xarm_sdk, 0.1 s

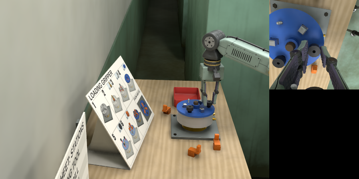R 545 263 992, -1 0 -100, -90 -44 1, 26. Base. Camera 291 1678 1656, 34 -85 -40, -93 -38 0
arm.set_servo_cartesian([545.0, 263.2, 992.5, 179.6, 0.0, -63.9])
arm.set_gripper_position(184)
base.move(0.0, 0.0, 0.0)

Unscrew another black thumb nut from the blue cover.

arm.set_servo_cartesian([545.1, 262.7, 994.5, 179.6, 0.0, -37.0])
arm.set_gripper_position(121)
base.move(-0.1, 0.2, 0.0)
